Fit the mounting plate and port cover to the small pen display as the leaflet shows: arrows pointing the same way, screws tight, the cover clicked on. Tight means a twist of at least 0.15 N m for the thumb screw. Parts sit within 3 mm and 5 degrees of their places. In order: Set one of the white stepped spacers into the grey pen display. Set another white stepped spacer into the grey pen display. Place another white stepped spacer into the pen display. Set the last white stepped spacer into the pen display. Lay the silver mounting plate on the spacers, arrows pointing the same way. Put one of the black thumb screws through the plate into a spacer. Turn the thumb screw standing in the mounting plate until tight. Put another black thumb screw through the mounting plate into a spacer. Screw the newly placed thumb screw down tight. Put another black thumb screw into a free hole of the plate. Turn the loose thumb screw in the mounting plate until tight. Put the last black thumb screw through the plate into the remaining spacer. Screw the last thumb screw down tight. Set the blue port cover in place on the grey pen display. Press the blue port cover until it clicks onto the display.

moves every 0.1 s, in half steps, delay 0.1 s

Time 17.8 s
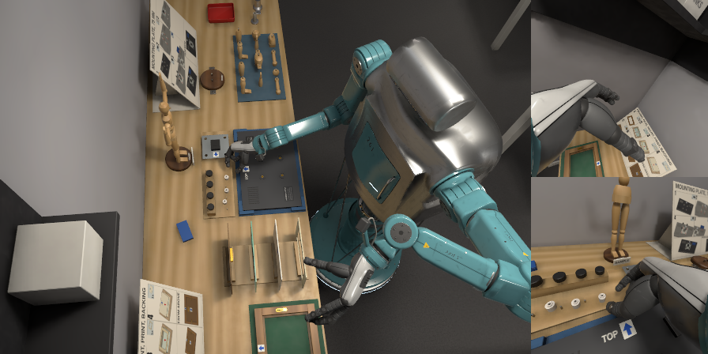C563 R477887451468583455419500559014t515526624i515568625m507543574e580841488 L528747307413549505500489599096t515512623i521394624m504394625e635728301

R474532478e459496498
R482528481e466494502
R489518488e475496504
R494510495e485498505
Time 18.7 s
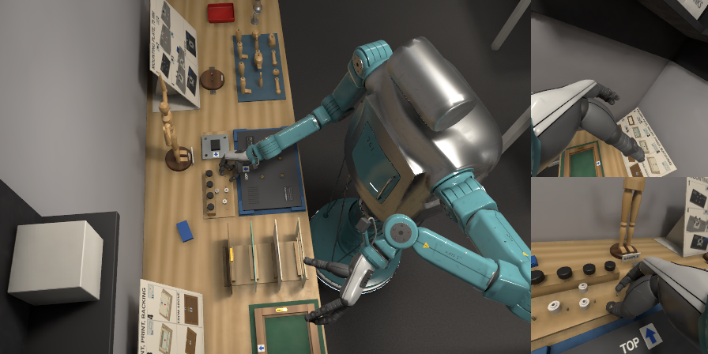C563 R473894447468583455419500559014t515526624i515568625m507543574e572840489 L528747307413549505500489599096t515512623i521394624m504394625e635728301

R500488500
R501476498500502500500
R501460496500508500500e502500501
R504450490500514500500e496500502
R505454483500524503500e492500488
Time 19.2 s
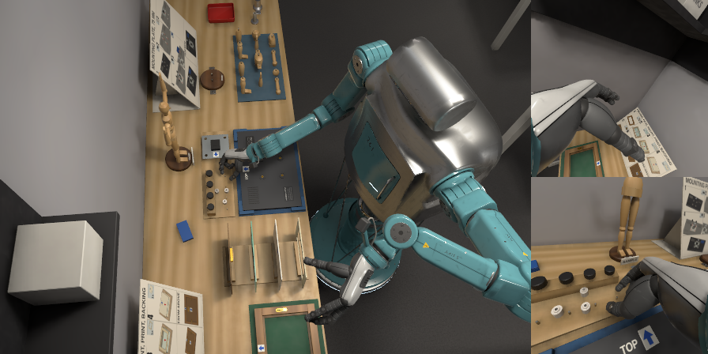C563 R473887446466583456421500562014t515526624i515568625m507543574e572840489 L528747307413549505500489599096t515512623i521394624m504394625e635728301

R507466477500532503500e492502469
R508474473499536502500e491502455
R508480473499538502500e487502451
R508484473499538502500e481498452
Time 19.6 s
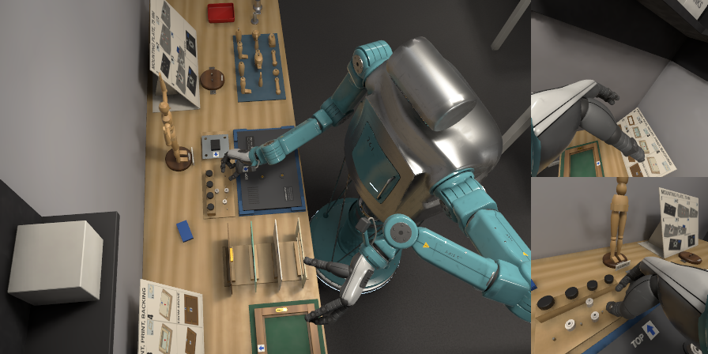C563 R474880442456583465437500578014t515526624i515568625m507543574e570841481 L528747307413549505500489599096t515512623i521394624m504394625e635728301

R508488473499538502500e477496453
R508492473499538502500e474492451
R508496473499536502500e473490449
R507498471500536503500e470486449
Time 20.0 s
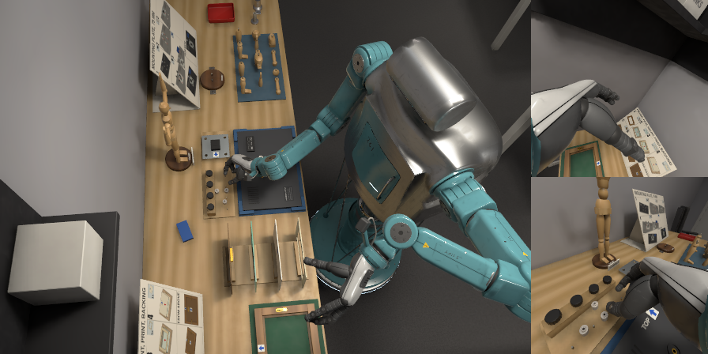C563 R476878437447582477461500592014t515526624i515568625m507543574e565839472 L528747307413549505500489599096t515512623i521394624m504394625e635728301

R507500474500534503500e469484451
R504502480499526502500e474486463
R503502487500518500500e481488476
R502502494500510500500e489494488
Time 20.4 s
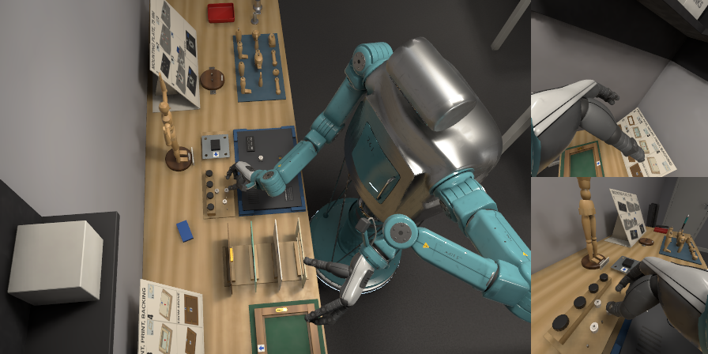C563 R476878432441580489482500598014t515526624i515568625m507543574e559836464 L528747307413549505500489599096t515512623i521394624m504394625e635728301

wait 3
R500500500
hold
hold
R492510501
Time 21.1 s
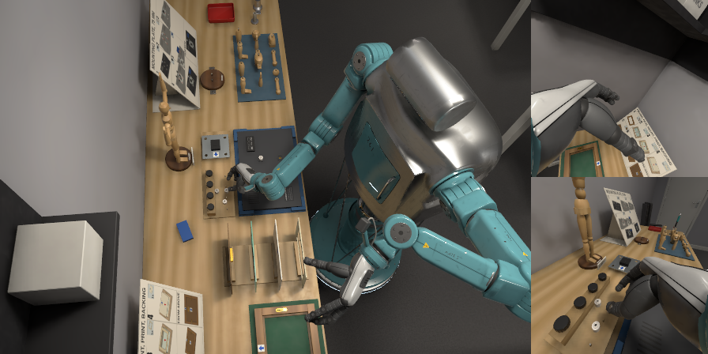C563 R477878432441580491484500599014t515526624i515568625m507543574e559836463 L528747307413549505500489599096t515512623i521394624m504394625e635728301

R483524501
R469540502
R460552500e461478481
R457556497e451470480
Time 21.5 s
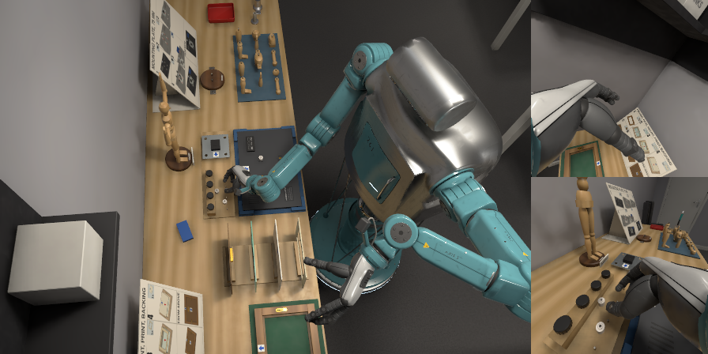C563 R471886432441580491484499599014t515526624i515568625m507543574e554833460 L528747307413549505500489599096t515512623i521394624m504394625e635728301

R462548498e450468478
R473532500e465474482
R487516499e480482490
R496506499
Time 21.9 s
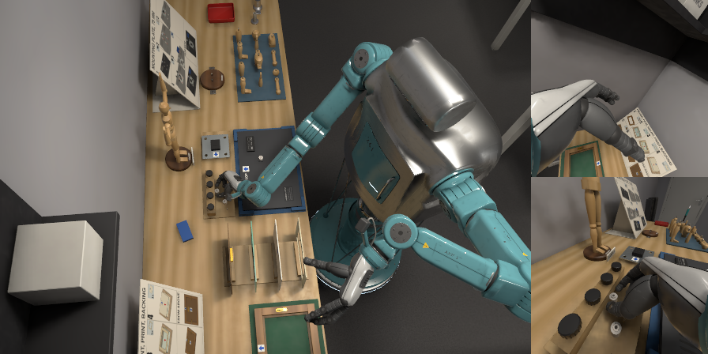C563 R465893432441580491484500599014t515526624i515568625m507543574e546828456 L528747307413549505500489599096t515512623i521394624m504394625e635728301

hold
hold
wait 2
Rt500504500i500495500
hold
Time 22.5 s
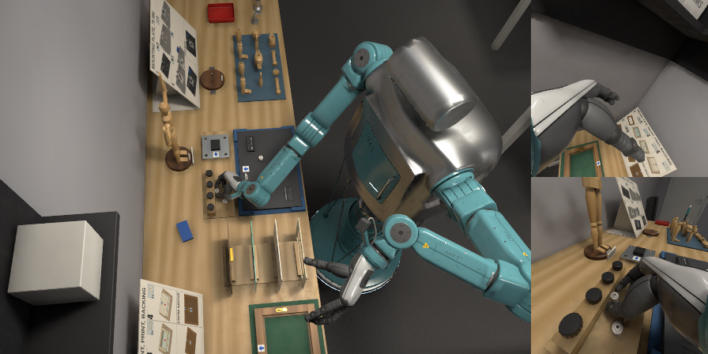C563 R465893432441580491484500599013t515527624i515567625m507543574e545828456 L528747307413549505500489599096t515512623i521394624m504394625e635728301

Rt500504500i501494500
Rt500504500i501494500
Ri501495500
Rt500504500i501494500
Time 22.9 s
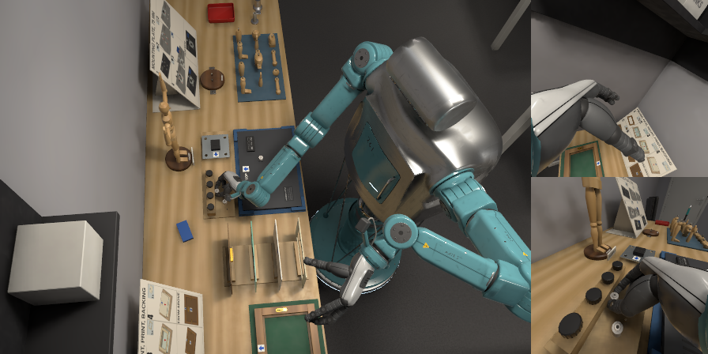C563 R465893432441580491484500599005t515532624i516560626m507543574e545828456 L528747307413549505500489599096t515512623i521394624m504394625e635728301

Rt500499500i500499500
Rt500503499i500495498
Rt501508498i501492497m500500497
hold
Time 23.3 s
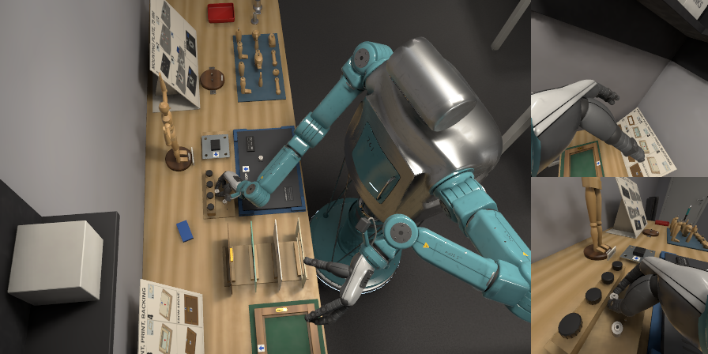C563 R465893432441580491484500599004t515532624i516558625m507543573e545828456 L528747307413549505500489599096t515512623i521394624m504394625e635728301

R500498500t500505499i500497499m500500497
R500492500m500500497
R499484502m500500497
R499476502m500500497
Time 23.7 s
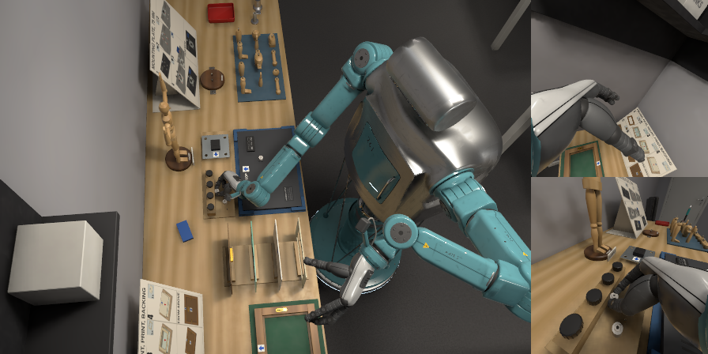C563 R465892432441580491484500599004t515532624i516558625m507544569e546828457 L528747307413549505500489599096t515512623i521394624m504394625e635728301

R510466506500498500500
R529456518500492500500i501496499
R555462535500486500500
R574478549500482500500t501506498i501494498m500501499
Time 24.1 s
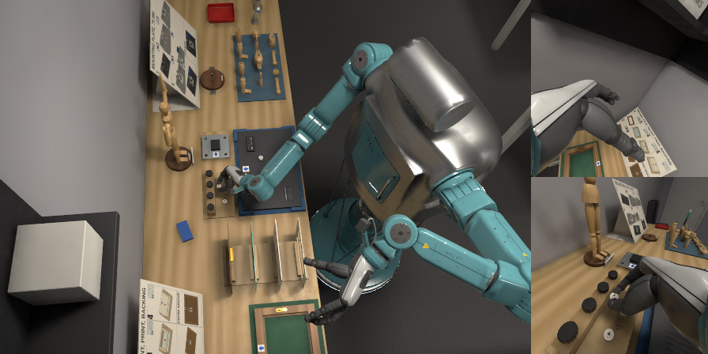C563 R471884435442580488479500598004t515532624i516558625m507544567e552834469 L527747307413549505500489599096t515512623i521394624m504394625e635728301

R586492554500480500500i501493498m500501498
R587496555500478500500t501507498i501492498m500500497e568518610
R589498557500478500500t501508497i501492497m500500497e562506611
R589500557500478500500t501510497i501491496e562494608
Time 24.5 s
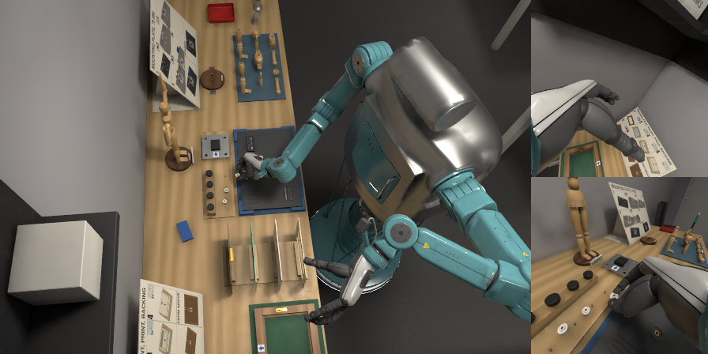C563 R489882446445580479465500594003t515532624i516558625m507544565e566839491 L528747307413549505500489599096t515512623i521394624m504394625e635728301

R589502557500478500500i501491497m500501498e560484604
R588502554500478500500e556474600
R587504555500480500500e550466597
R587504555500480500500e546456593
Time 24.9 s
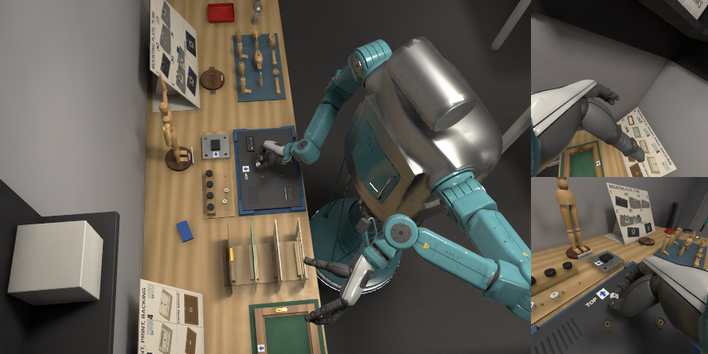C563 R507882457448580470451500587003t515533624i516558625m507545563e578834512 L528747307413549505500489599096t515512623i521394624m504394625e635729301

R584508553500480500500e541450584
R575514548500480500500t501507498i501492497e533450572
R556520536500486500500t501506499i501493498e523464547
R528524519t500503500i500497499m500500501
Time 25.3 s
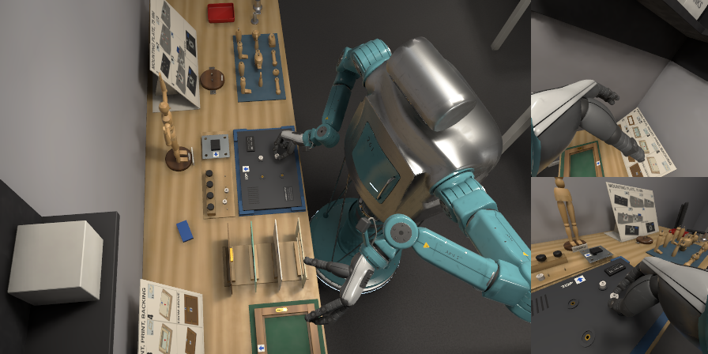C563 R523885466453580464439500580004t515533624i516558625m507545563e585824527 L528747307413549505500489599096t515512623i521394624m504394625e635729301

R509520505t500504499i500496499m500499502
Ri500497499m500499503
hold
Ri501496499
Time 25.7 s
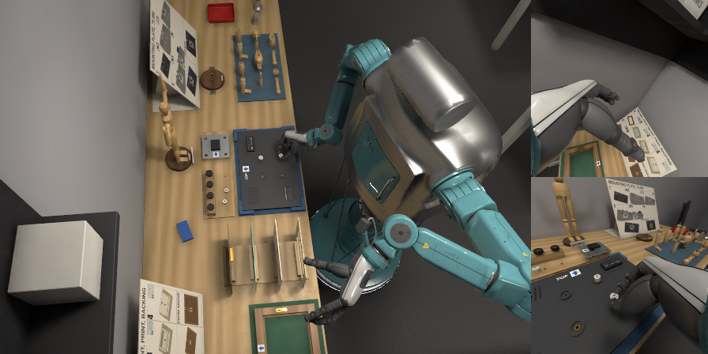C563 R524887467453580464439500579004t515533624i516559626m507544565e586824527 L528747307413549505500489599096t515512623i521394624m504394625e635728301

hold
hold
hold
hold
